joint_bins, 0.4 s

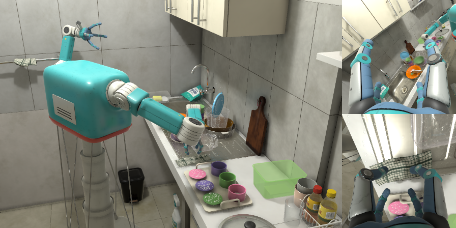R joints 19 71 -33 119 67 -85 128, 344 -386 68, 1 1 -100, 9 -100 -1, 63, tips 0 -38 123, 38 0 123, 0 38 123, -38 0 123. L joints 32 57 39 103 -53 90 -100, 363 383 549, 34 -94 -7, -92 -35 20, 126, tips 0 73 123, 73 0 123, 0 -73 123, -73 0 123. Torso joints 497. Base. Camera -840 -1371 921, 66 64 -39, 69 -72 0

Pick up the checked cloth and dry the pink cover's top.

131 118 113 111 116 139 83 88 128 131 127 124 128 127 128 124 127 132 128 127 128 128 128 128 128 128 128 255 128 128 128 128 128 128 128 128 128 128 128 128 128 128 128 128
